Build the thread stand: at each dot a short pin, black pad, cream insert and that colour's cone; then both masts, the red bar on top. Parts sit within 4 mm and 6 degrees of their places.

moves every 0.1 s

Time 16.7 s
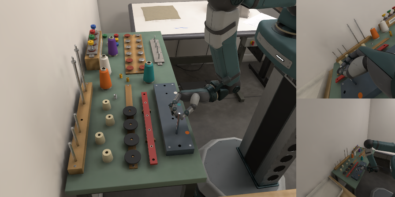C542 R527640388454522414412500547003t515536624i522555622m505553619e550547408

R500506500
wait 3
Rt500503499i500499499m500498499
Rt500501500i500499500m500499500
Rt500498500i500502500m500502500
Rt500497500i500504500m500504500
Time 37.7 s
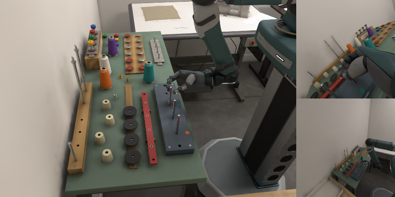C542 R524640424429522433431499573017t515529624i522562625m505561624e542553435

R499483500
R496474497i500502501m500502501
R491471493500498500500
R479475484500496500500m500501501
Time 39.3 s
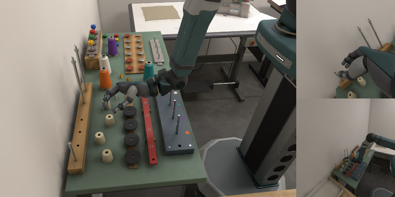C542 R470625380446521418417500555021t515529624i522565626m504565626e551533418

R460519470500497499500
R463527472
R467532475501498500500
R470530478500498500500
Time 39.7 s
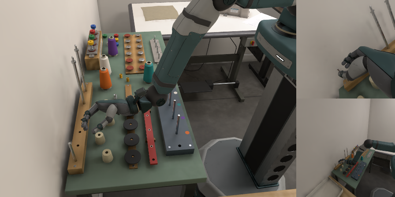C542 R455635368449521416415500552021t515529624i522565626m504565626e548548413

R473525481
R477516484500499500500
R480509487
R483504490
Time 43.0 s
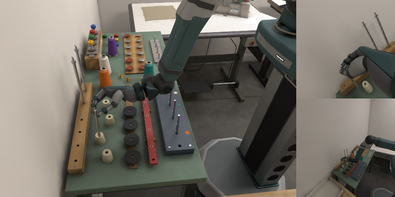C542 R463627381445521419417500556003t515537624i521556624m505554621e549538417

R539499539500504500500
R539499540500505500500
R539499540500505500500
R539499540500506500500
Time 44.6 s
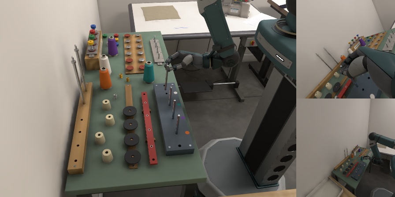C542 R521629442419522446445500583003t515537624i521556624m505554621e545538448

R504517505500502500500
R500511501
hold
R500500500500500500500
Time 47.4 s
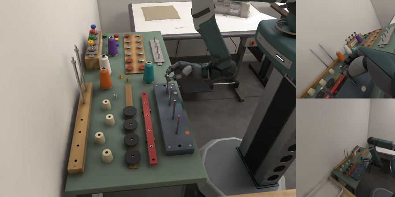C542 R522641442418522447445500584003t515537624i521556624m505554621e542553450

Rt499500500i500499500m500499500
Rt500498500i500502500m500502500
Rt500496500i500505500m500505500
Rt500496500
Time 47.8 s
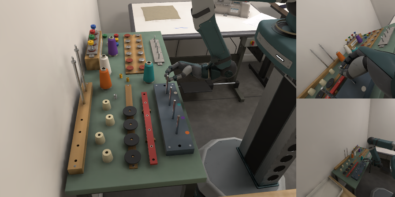C542 R522641442418522447445500584009t515534624i521559624m505557621e542553450

Rt500495500m500503501
R500499500t500493500i500506501m500507503
R500491500t500482500i500518501m500519503
R500482500t500475500i500527501m499526503
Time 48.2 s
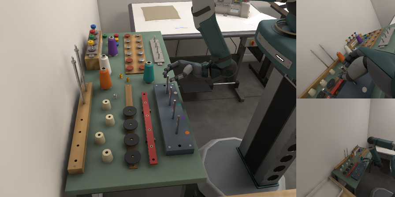C542 R522639442418522447445500584036t515521624i521572625m505571624e542551450

R498475497502499499500m499522501
R495472492505497498500
R491478485508494495500m500505500
R487486480511492493500
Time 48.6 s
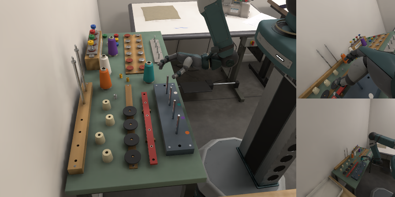C542 R519629438423530444440496580068t515505624i521589625m504588625e545537447

R485493477513491493500
R485496475514490493500m500501500
R485497474514489493500
R484497474514489492500
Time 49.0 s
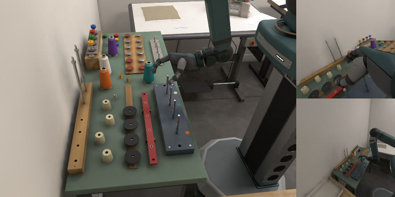C542 R513628428435549442429487569069t515505624i521589625m504589625e551524440

R484497474514489493500
R484498474514488493500
R484498474515488494500
R484498474514488494500
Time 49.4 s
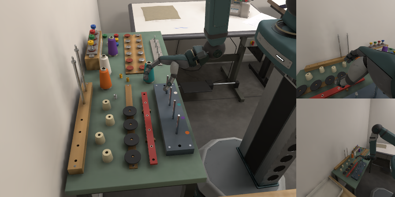C542 R507628418450566444417482553069t515505624i521589625m504589625e557514434

R485499475514488494500
R485501475514488494500
R486503475514488495500
R486505475514487495500
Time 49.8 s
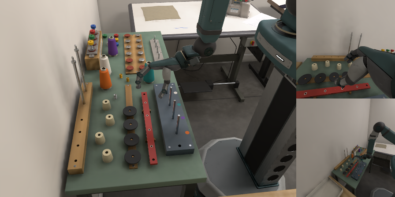C542 R502630408464580452408480534069t515505624i521589625m504589625e562509430

R486507476514487495500
R487509478514488495500
R487512478513487495500
R488515479513487496500
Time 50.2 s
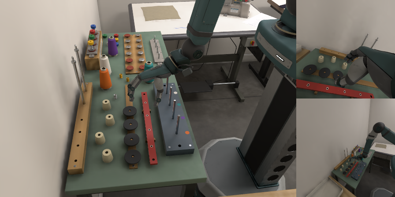C542 R496635399478591463402482513069t515505624i521589625m504589625e563509426

R488517479513487496500
R488518480513487496500
R489520480513486496500
R490521481513486496500
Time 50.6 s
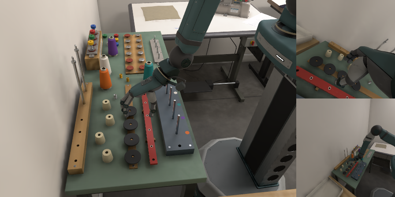C542 R492643391489597478401487491069t515505624i521589625m504589625e560515421

R489521481512486496500
R489521481512486496500
R490520482511486496500
R491518483510487497500
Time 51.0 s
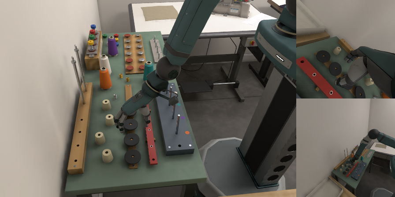C542 R488652384498600494405496470069t515505624i521589625m504589625e556523416

R493514487507490498500
R495510491505494499500
R498505496502497499500
hold
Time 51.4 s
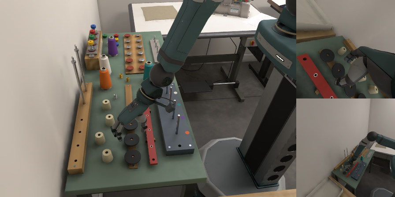C542 R487655381500600500408500462069t515505624i521589625m504589625e555528413

hold
R500506499
R499513498
R499517498
R500516499
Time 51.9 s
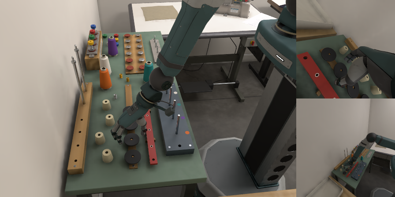C542 R486660381501600500408500462069t515505624i521589625m504589625e553531413

R501509500
hold
R500500500
hold
Rt502508500i500493500m500494500
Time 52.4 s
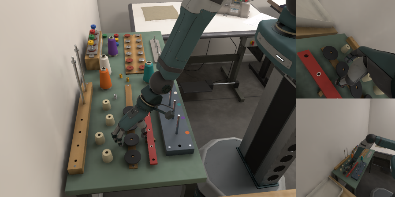C542 R486662381500600500408500462069t515505624i521589625m504589625e553533412

Rt502511501i501494500m499496501
Rt501511501i503495501m499496501
Rt501511500i502493500m499493499
Rt501511500i501493500m500493499
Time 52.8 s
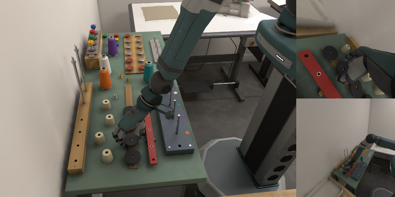C542 R487662381500600500408500462051t516516625i524581626m503583626e553533412

Rt500511500i500493500m500493499
Rt498512499i499493499m500493498
Ri499493499
Rt498512499
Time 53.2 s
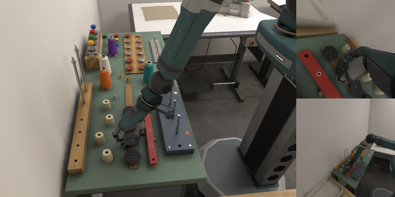C542 R486662381500600500408500462048t516516626i524578626m503580625e553533412

Rm501494499
R500500501
hold
hold
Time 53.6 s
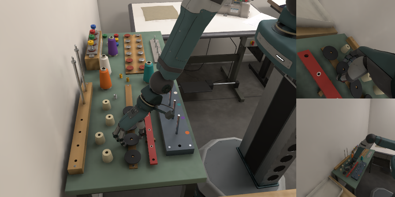C542 R487662381500600500408500462048t515516626i524578625m503580625e553533412

R500493500
R501484501
R505474501
R511468501500499500500
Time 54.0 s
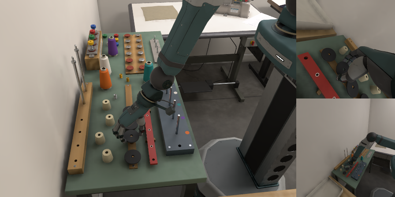C542 R487656381500600500408500462048t515516626i524578625m503580625e554528413

R517462501
R522459503500499499500
R527457504501499498500
R530457504501498498500
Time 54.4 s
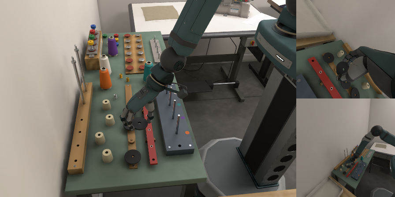C542 R496640382501600500408501461048t515516626i524578625m503580625e563512416

R535460503
R540467504500498498500
R546479505500497498500
R549492505501497498500
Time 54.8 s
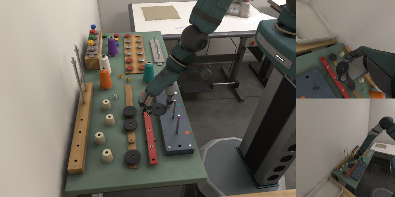C542 R512626384502600500409502458048t515516626i524578625m503580625e577498419

R544505505500497498500
R535513503500497499500
R521517502
R508516500
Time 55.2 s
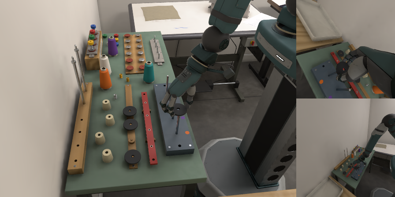C542 R526630386503600501411503454048t515516626i524578625m503580625e580496418

R502511499500500499500
R500504499
hold
hold
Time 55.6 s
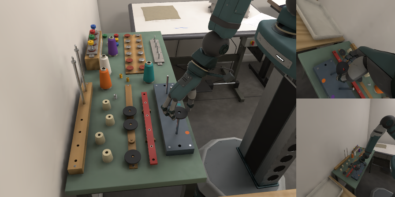C542 R527633386504600501411504454048t515516626i524578625m503580625e578498417

R500502500500500499500
R500504499501501498500
R500508499
R500511500500500499500
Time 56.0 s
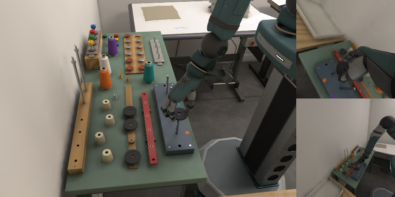C542 R527635385506600501411506455048t515516626i524578625m503580625e577499417

R500518500
R500524500
R499529500
R500531501
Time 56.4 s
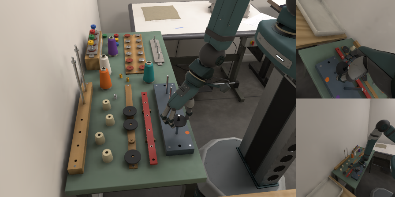C542 R527644385506600501411506455048t515516626i524578625m503580625e571505413

R500532501
R500530500
R500524500
R500516500
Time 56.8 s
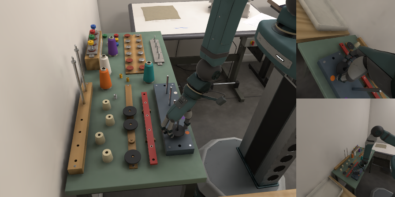C542 R527656385506600501411506455048t515516626i524578625m503580625e564515410

R501508501
hold
R500501501500500500500i500496500
hold
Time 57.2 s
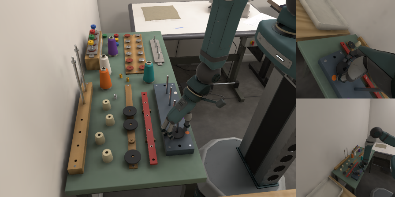C542 R527658385505600501411505455048t514516626i524577625m503580625e563517409

Rt500510499i500497500m500495499
Rt500503500i500499500m500498500
Rt500499500i500501500m500501500
Rt500497500i500504500m500503500
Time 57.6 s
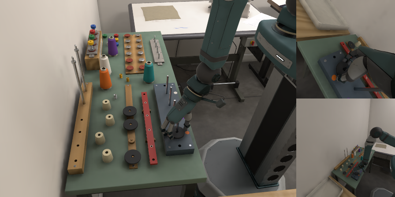C542 R527658385505600501411505455049t514514626i524577625m503581625e563517409

Rt500496499i500506500m500506500
Rt501485498i499516500m500516500
Rt501489498i498517499m501517500
Rt501494499i497516499m501515500
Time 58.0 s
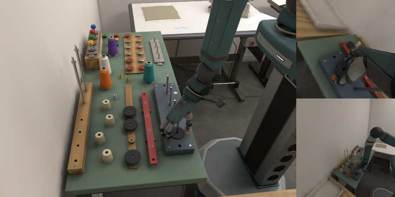C542 R527657385505600501411505455074t515503625i523591626m503593625e563517409

Rt500501500i497504499m501510500
Ri499494500m501507500
Rt500502500i500492501m500498501
Ri500492501m500490501
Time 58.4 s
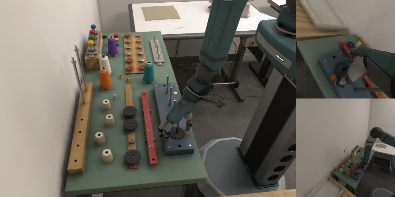C542 R527658385505600501411505455078t515504625i521593625m504602625e563517409

Ri500493501m500487501
Rm500490500
Ri501496500m500490500
R502499501t500498500i501499500m500492499
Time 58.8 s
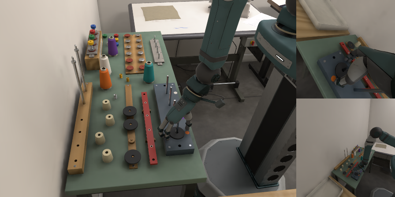C542 R526658385505600501411505455072t515505624i521588626m504596626e563517409

R503492501m500491499
R502482501i500502500m500490499
R501470500i500503500m500496500
R500465500m500502501
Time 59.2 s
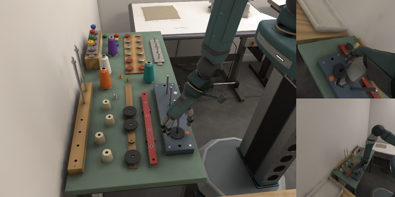C542 R527651385506600501411506455069t515503624i522589626m504587625e567511411

R500464500m500504501
R498464499m500503500
R488465494
R476467487500499500500
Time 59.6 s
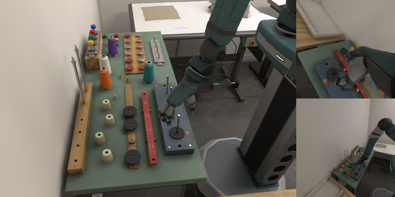C542 R525636384506600501411505455072t515503624i522590626m504590625e575500416

R463476479500499501500
R455486473
R452499472499499502500
R453511473
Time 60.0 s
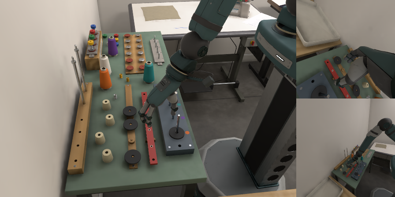C542 R508630374504600501411504454072t515503624i522590626m504591625e573503414

R459528477499499502500
R465541481499499502500
R472547485499499503500
R478546488
